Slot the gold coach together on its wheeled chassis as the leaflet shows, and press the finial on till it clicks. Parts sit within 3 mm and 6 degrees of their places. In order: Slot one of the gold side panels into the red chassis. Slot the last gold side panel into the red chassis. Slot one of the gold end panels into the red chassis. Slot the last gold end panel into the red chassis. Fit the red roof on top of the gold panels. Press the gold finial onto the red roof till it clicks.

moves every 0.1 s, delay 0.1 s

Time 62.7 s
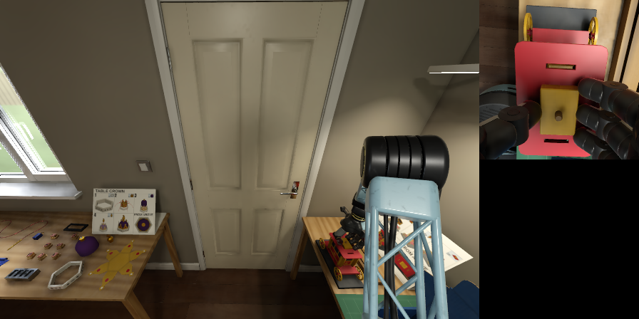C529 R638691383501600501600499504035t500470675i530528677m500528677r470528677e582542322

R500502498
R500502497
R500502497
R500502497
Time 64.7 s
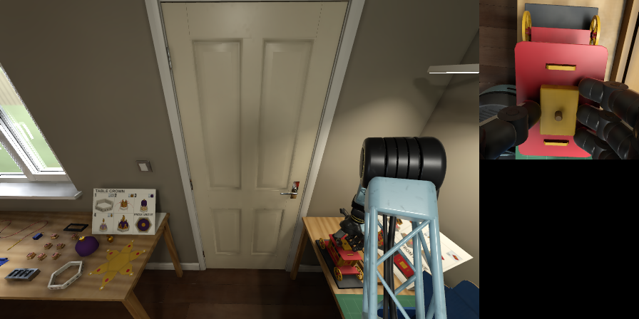C529 R638694383501600501600499504038t500468675i530529678m500529678r470529677e582543322

Rt500499500i500501500m500501500r500501500
Ri500502500m500502500r500502500
Rt500495500i500506500m500506500r500506500
Rt500492501i500506500m500508500r500508500
Rt500491501i500505500m500508500
Rt500492501m500507500r500505500
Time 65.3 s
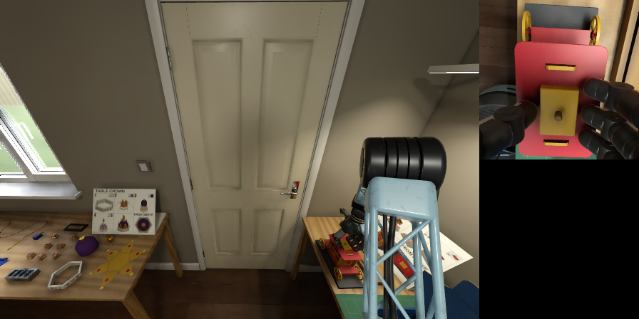C529 R638694383501600501600499504048t500464675i530534678m500535678r470535677e582543322

R500498500t500493501m500502500r500501500
R500492500t500494501m500499500
R500485500t500500501m500498501r500499501
R500481500t500506499i500498500m500499500r500499500
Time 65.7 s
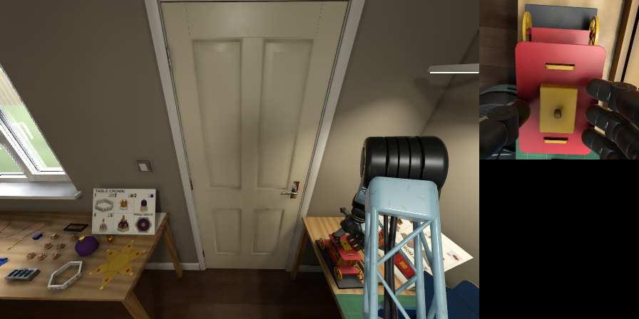C529 R638691382501600501600499504058t500457676i530536678m500538678r470537678e582541321

R500484500t500501500i500501501r500500501
Rt500501500
Rt500501500i500501500m500499500
hold
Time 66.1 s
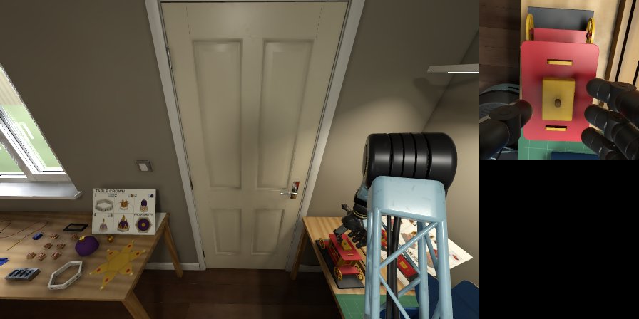C529 R638687382501600501600499504054t500460676i530536678m500537678r470537678e581540319

hold
Rt500498501i500505501m500502501r500504501
Rt500488504i500521503m500516504r500520502
Rt500465505i500555498m500535504r500550499
Rt500454501i500571485m500540501r500567488
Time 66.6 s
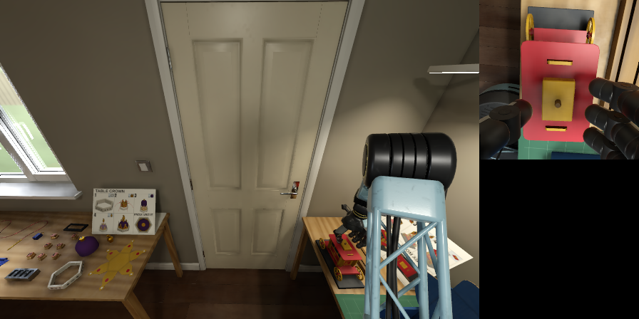C529 R638687382501600501600499504069t500454678i530550681m500546681r470550681e581540319

Rt500462497i500562477m500537496r500557482
Rt500477495i500529486
Rt500488496i500513491r500519487
Ri500507494m500504499r500512491
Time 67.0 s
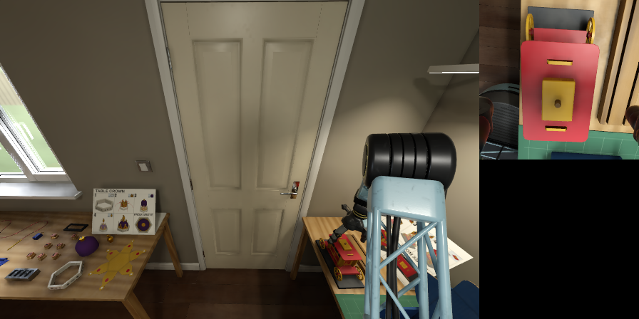C529 R638687382501600501600499504152t500412678i530617663m500588679r470614665e581540319

Ri500507494
R505499500500502500500t500502499m500496500r500503497
R514497501500505500500t500506500m500492500
R522496501500509500500t500509500m500490500
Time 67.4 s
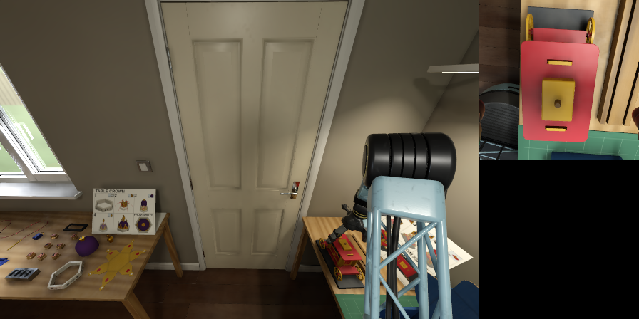C529 R639686382501600501600499502152t500410676i530624657m500587679r470624658e581540319

R527496501500514500500t500510499m500490499r500501499
R528497501500517500500t500510499m500490499
R528498502500517500500t500508500m500490500
R528500502500517500500t500507500m500490500
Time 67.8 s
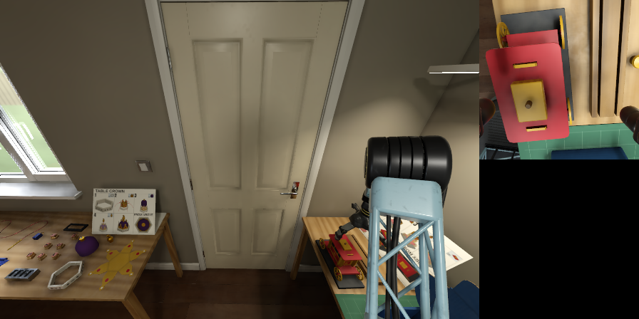C529 R650685383501600501598500482128t500422676i530624657m500574678r470625657e585544323

R528501501500518499500t500506500m500489500e506513512
R528502501500518499500t500507499m500489500e506514513
R527503502500517499500t500508499m500489500
R528505501500517500500t500508500m500489500
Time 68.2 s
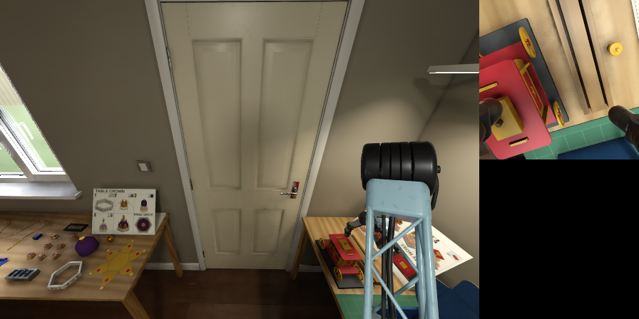C529 R660685384501600500592499460111t500428676i530624657m500562678r470625657e587548326

R528507501500517500500t500508500m500489500
R527509502500518500500t500509500m500489500
R526510501500518499500t500509500m500488500
R525512501500517499500t500510500m500488500
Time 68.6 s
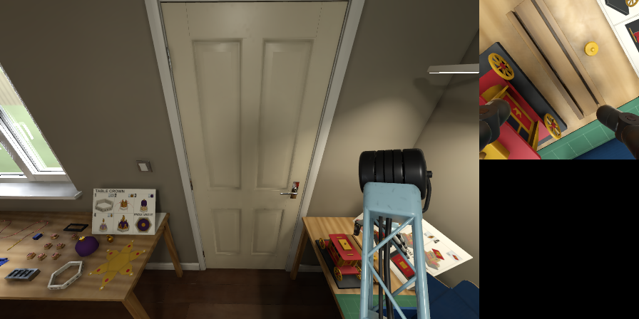C529 R673688385500600499576499436085t500439676i530624657m500547678r470625657e593557333

R523514501500517499500t500509500m500488500
R522517501500517499500t500509500m500490500
R521519501500518499500t500510500m500495500
R518522501501518500500t500511500m500496500
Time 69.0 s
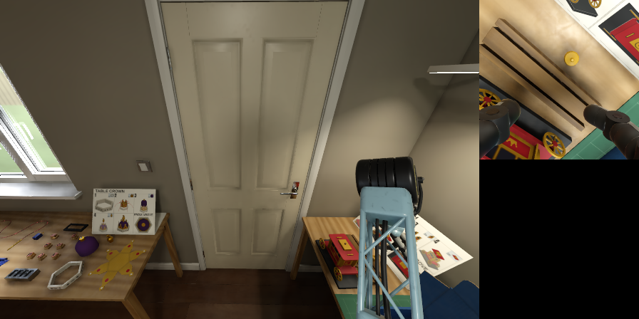C529 R683695385501600498558498419062t500449676i530624657m500534678r470625657e598566338

R515523501501517500500t500512500m500498500
R513524500500517500500t500512500
R510525500500517499500t500502499i500500501m500496499r500499501
R508528500500516499500t500505499i500497503m500489498r500495504
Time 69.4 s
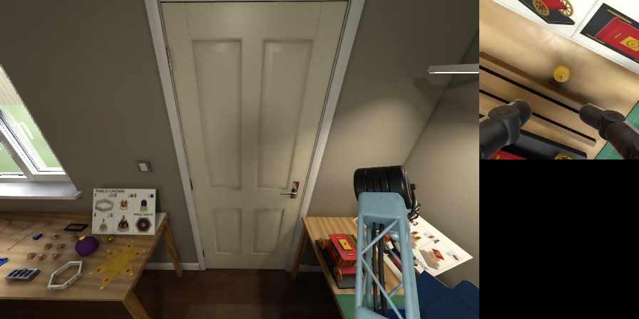C529 R689704385500600498535499406047t500462676i530624657m500532678r470625657e603575342

R506529500500513499500t500502500i500500501m500501500r500501500
R504527500500509500500t500502500m500501500r500501499
R502522500500505500500t500503500m500506501
R501514499r500501499
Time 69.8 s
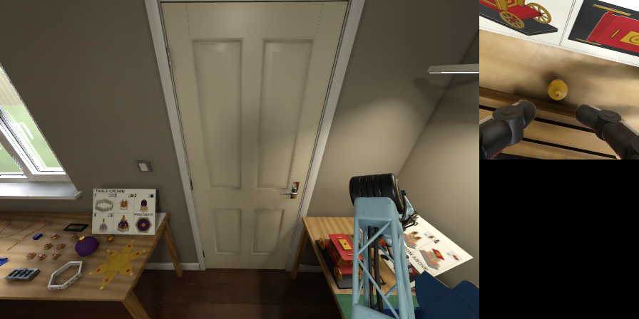C529 R691716386499600498519498402042t500464676i530624658m500529677r470624657e605584346

hold
hold
hold
hold
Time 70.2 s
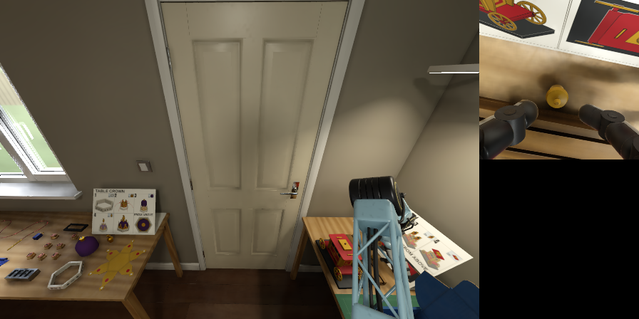C529 R691719385500600498518498402042t500466675i530624657m500531678r470624657e606584346

R499508501
R499517501
R500522501500500499500
R500520500
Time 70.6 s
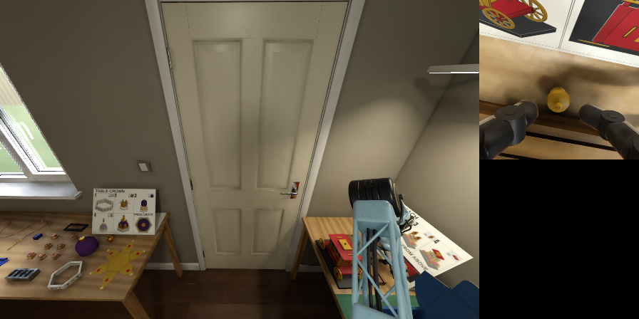C529 R691723386500600498518498402042t500466675i530624657m500531678r470624657e606586346

R500511500
R500504499
hold
Rt500501500m500499500
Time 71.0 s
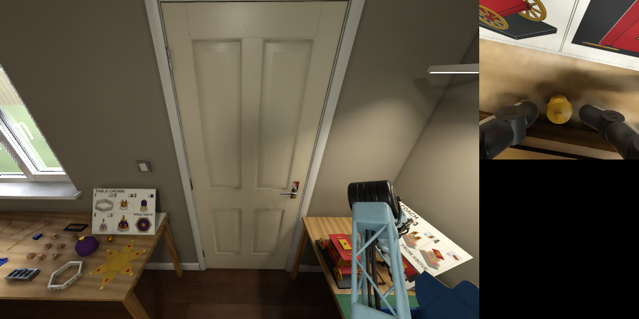C529 R691727386501600498518498402042t500466675i530624657m500531678r470624657e607590348

Rt500504500m500496500
hold
R500500500t500504500m500496500
Rt500504500m500496500
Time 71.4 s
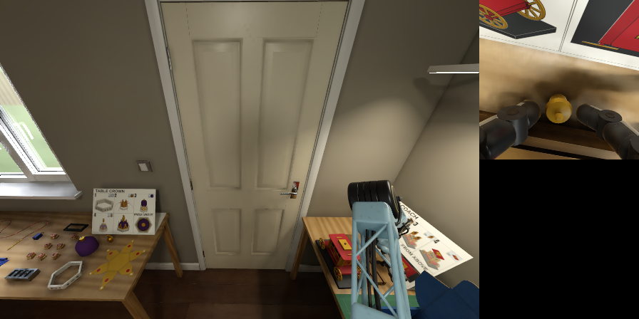C529 R691727386501600498518498402035t500469675i530624657m500528678r470624657e607589348

Rt500504500m500496500
Rt500504500m500496500
Rt500504500m500496500
Rt500504500m500496500
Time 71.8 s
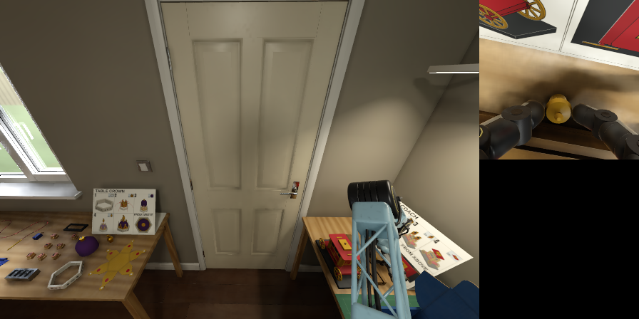C529 R691727386501600498518498402027t500473675i530624657m500523678r470624657e607589348

Rt500499500m500499500
Rt500510497i500497503m500484494r500497503
Rt500521492i500493506m500468485r500494505
Rt500529487m500459477r500493506
Ri500492506m500462479r500492506
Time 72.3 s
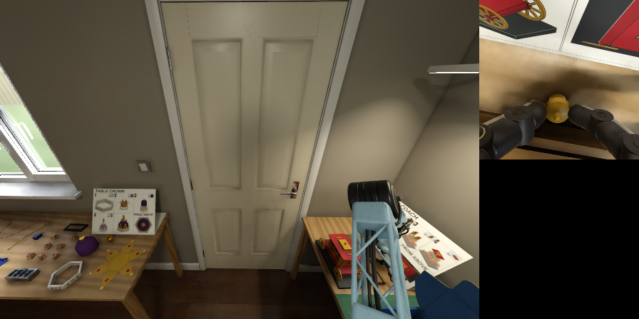C529 R691726386501600498518498402017t500477675i530619662m500517675r470620661e607589348

Rt500527488i500492506m500463481r500492506
Rt500520491i500492506m500466482r500492506
Rt500518492i500492505m500464480r500492505
Ri500493504r500493504
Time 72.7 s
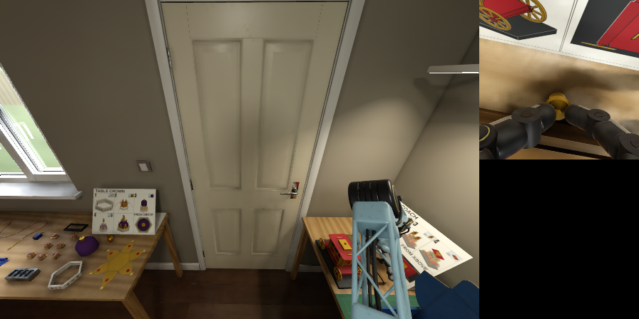C529 R692726386501600499518499402008t500485671i530609669m500516676r470610668e607588347

Rt500510496i500501499m500475487r500501500
Rt500495502i500512492m500497498r500511492
Rt500484504i500516489m500513502r500515489
Rt500482505i500513490m500516503r500513490
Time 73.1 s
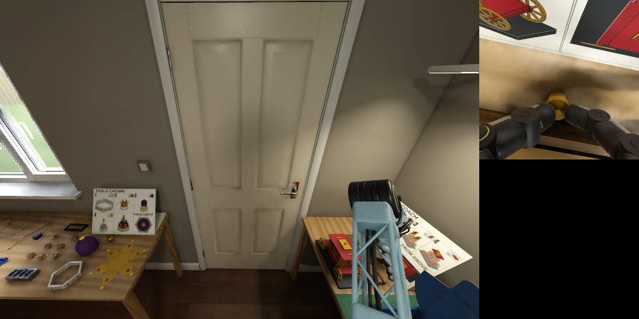C529 R692726386501600499518498402009t500484671i530615666m500516675r470614666e607588347

Rt500480505m500518503
Rt500483504i500504496m500508501
Rt500493502m500501500
Rt500501500i500502498
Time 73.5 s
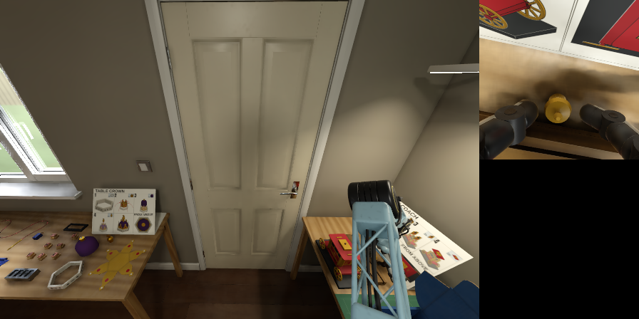C529 R691727386501600498518498402045t500464676i530623659m500533678r470625657e607589347

R500500500i500504496
R500502500i500503497m500498500
Rt500505500i500503497m500495500
Rt500506500m500495500
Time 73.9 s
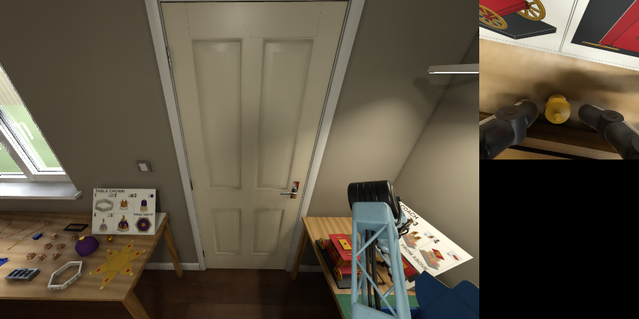C529 R691728386501600498518498402040t500466676i530621660m500529678r470625657e607590348

Rm500495500
Rt500506500m500495500
Rt500506500m500495500
Rt500506500m500495500
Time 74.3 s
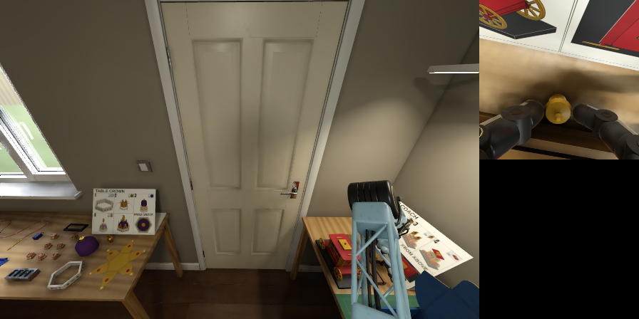C529 R691728386501600498518498402029t500472676i530621660m500524678r470625657e607590348

Rt500505498m500492497
Rt500515494i500500499m500475490r500497503
Rt500526488i500497503m500460479r500493506
Rt500529486i500494505m500457476r500492507
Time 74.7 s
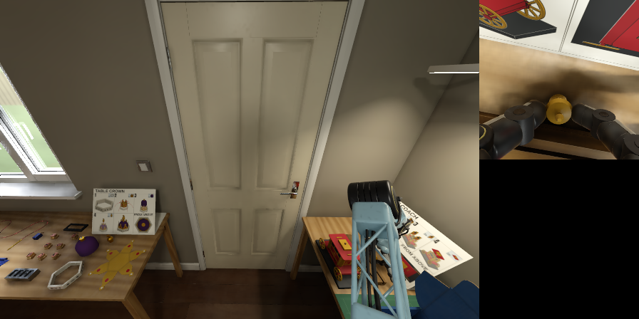C529 R691728386501600498518498402023t500475675i530618663m500522678r470622660e607590348

Rt500529487i500494505m500456476r500492506
Ri500493505r500492506
Ri500494504r500492506
Ri500496503r500492505
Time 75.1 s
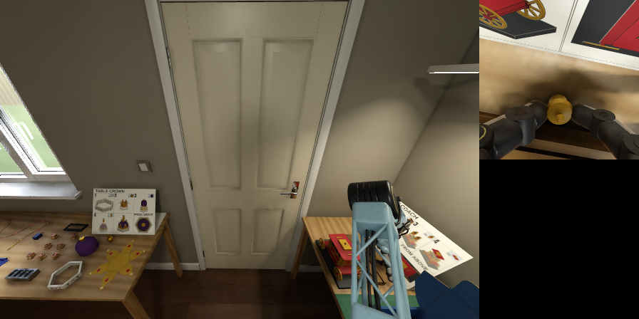C529 R691728386501600498518498402022t500476675i530611668m500522678r470613667e607590348

R500498500i500495503r500494504
R500487500500498500500
R499474500500494500500i500498501r500496502
R497467500500489500500i500497501r500497502
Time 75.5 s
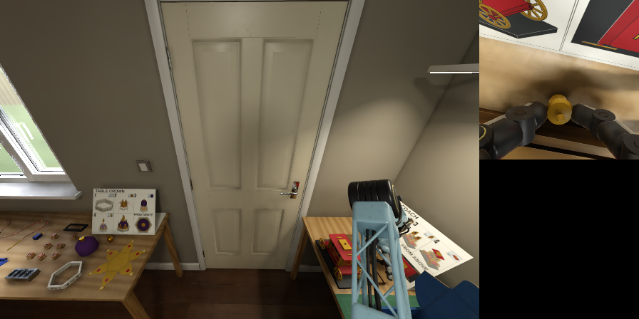C529 R691725386501600498520498402022t500476675i530605672m500522678r470606671e607588347

R495466500500484500500
R492468500499481500500i500496502r500497501e489476492
R489469500499480500500i500494503r500499500
R486470500499480500500r500499500
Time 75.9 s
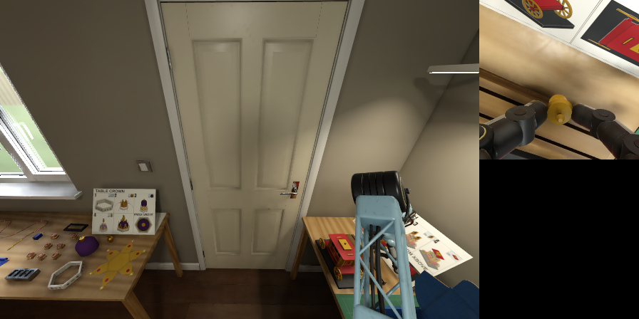C529 R689711386502600498543498410022t500476675i530602673m500522678r470602674e603578344

R484471499499481500500r500496502
R481473499499481500500i500497501
R478475499499481500500
R476477498499480500500
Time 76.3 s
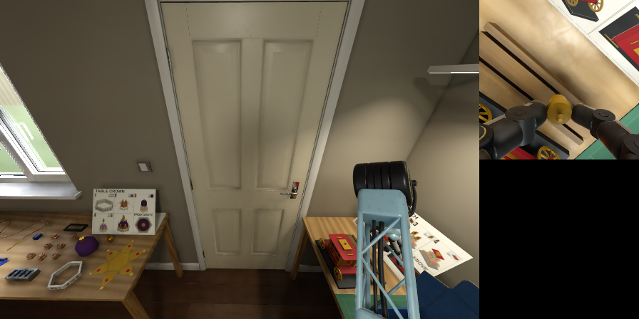C529 R682699385503600498566497425022t500476675i530596676m500522678r470599675e598567339

R475478498499480499500
R473481499499481499500
R472483499499481500500
R472484498499481500500
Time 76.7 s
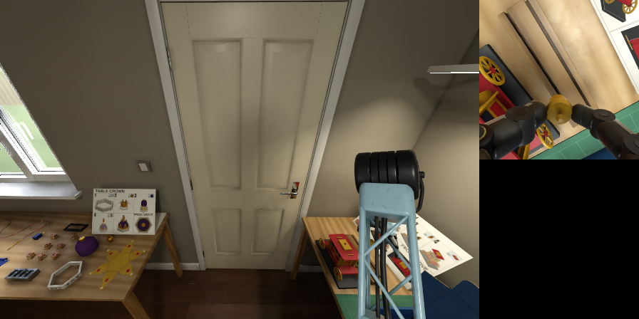C529 R670690384505600499586495450022t500476675i530595676m500522678r470598675e590554331

R470485498500480500500
R468488499500480500500
R469490498499481500500
R468492498499481500500
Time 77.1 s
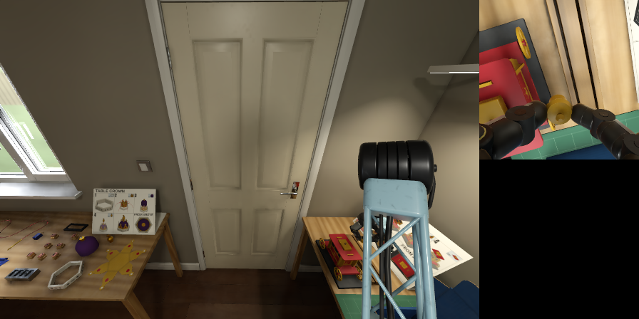C529 R657685384506600500597494477022t500476675i530595676m500522678r470598675e583545324

R467493498500481500500
R465495497500483500500
R465499498500487500500
R471503499499492500500
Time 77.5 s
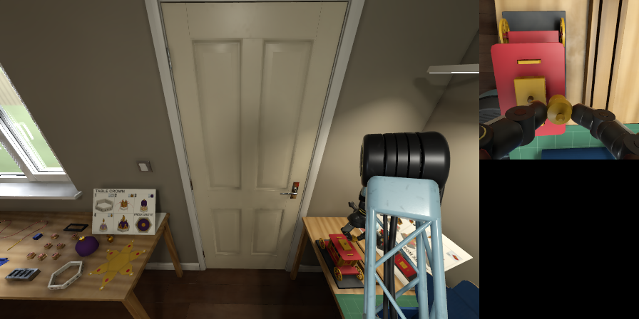C529 R643683383507600502600493501022t500476675i530595676m500522678r470598675e578538318

R481506499
R491505499
hold
hold
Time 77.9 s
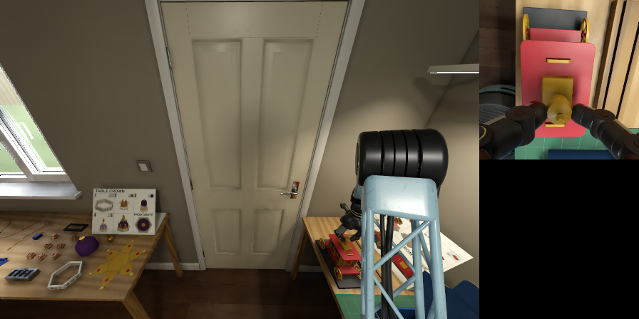C529 R637684382507600502600493504022t500476675i530595676m500522678r470598675e575538318

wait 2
R500502499
R500503499
R501504499
R501504499
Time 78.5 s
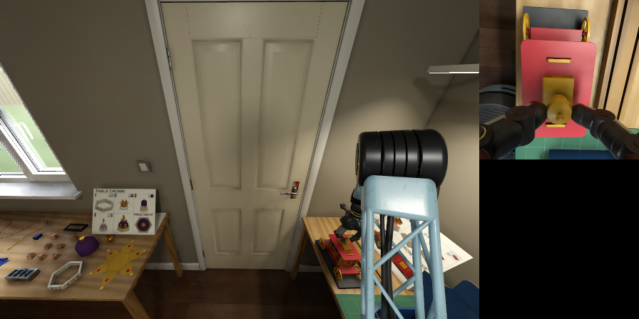C529 R637685382507600502600493503022t500476675i530595676m500522678r470598675e576538319

R500504500
R500504500
R500503500
R500502499
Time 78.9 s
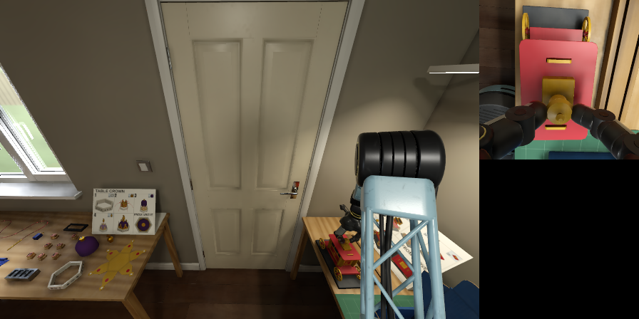C529 R637687382507600502600493503022t500476675i530595676m500522678r470598675e576539319

R500501500
hold
hold
hold
hold
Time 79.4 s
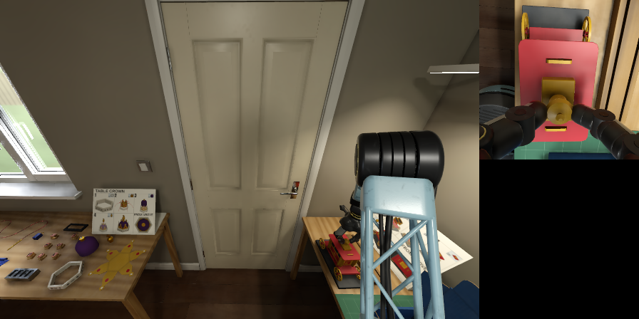C529 R637687382507600502600493503022t500476675i530595676m500522678r470598675e576539320

R500504499
R500508499
R500509500
R500510500
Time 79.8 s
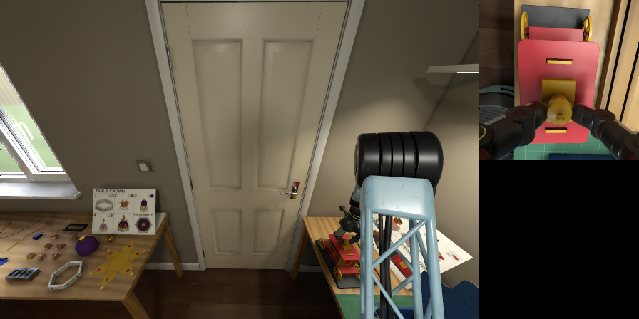C529 R638688382507600502600493503022t500476675i530595676m500522678r470598675e577540320

R500511500
R500511500
R500511500
Rt500527488i500499500m500461478r500498500
